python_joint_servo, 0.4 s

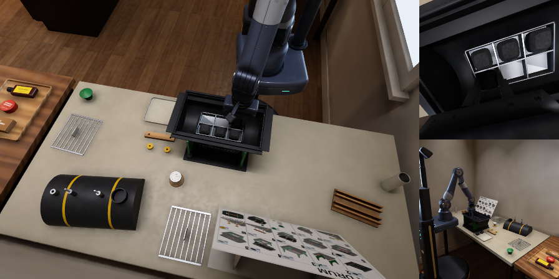R joints 23 30 119 0 31 -12, 341 -118 878, 0 0 -100, -19 -98 0, 37. Torso joints 521. Base. Camera 818 -218 1630, -47 0 -88, -3 100 1
arm.servo_j([0.397, 0.526, 2.078, -0.005, 0.533, -0.203])
arm.gripper.move(0.037)
torso.move(0.521)
base.move(0.000, 0.000, 0.000)

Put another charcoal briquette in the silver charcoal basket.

arm.servo_j([0.403, 0.527, 2.078, 0.011, 0.535, -0.223])
arm.gripper.move(0.052)
